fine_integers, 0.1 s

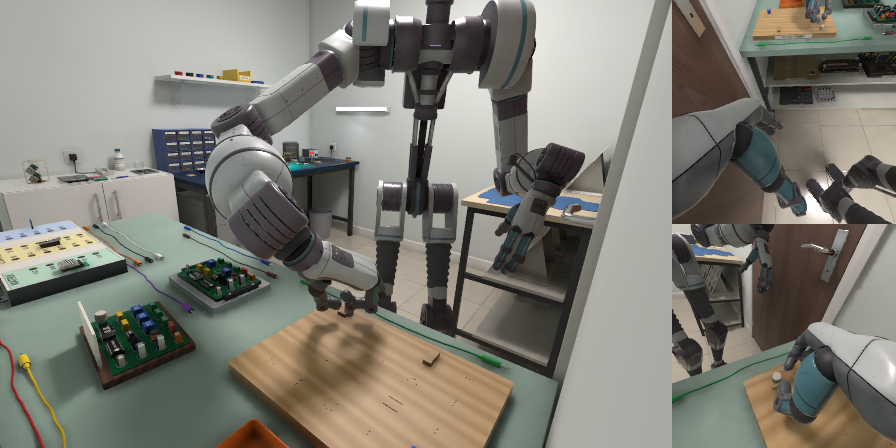R 592 -203 40, -34 -2 -94, -12 99 2, 9, tips 24 37 133, 26 79 135, 9 54 92. L 256 187 50, -40 -26 -88, -91 25 34, 119, tips 21 14 152, 30 -130 154, 6 -130 154. Base. Camera 1132 -182 376, -95 -8 -31, -9 100 2
59228,-20335,4001,1668,-27880,-2,884,2403,3734,13346,2648,7875,13499,877,5442,9249,25590,18731,5012,16729,-20478,-715,11900,2138,1356,15192,2990,-12963,15359,576,-13013,15448,0,0,0

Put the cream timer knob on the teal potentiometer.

58646,-20293,3802,1673,-27879,-4,883,2472,3796,13347,2645,7880,13494,802,5459,9254,25566,18710,4986,16728,-20477,-718,11900,2133,1347,15195,2990,-12955,15361,574,-13005,15449,-1,-8,-3
